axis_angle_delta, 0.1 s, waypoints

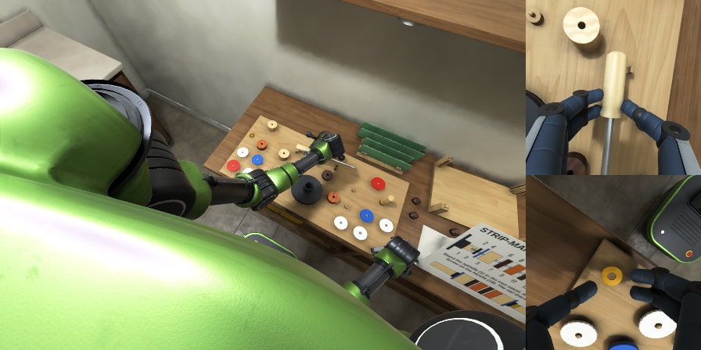R 368 -391 29, 0 0 -100, -64 77 0, 36, tips 0 -27 129, 12 27 131, -12 26 131. L 636 77 80, 3 34 -94, 100 6 5, 20, tips 0 18 144, 12 -20 146, -12 -20 146. Base. Camera 85 28 912, 35 20 -91, 50 -87 0

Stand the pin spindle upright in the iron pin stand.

right position: 0.0 0.0 0.0; rotation: -0.01 1.00 -0.07 0.5; gripper: 3.6; thumb: 0.0 0.0 0.0; index: 0.0 -0.1 0.0; middle: 0.0 0.0 0.0
left position: -2.1 -0.8 2.2; rotation: -0.76 -0.48 0.45 12.3; gripper: 0.6; thumb: 0.0 -2.7 -1.4; index: 0.0 2.3 -1.0; middle: 0.0 2.3 -1.0
base: 0.0 0.0 0.0
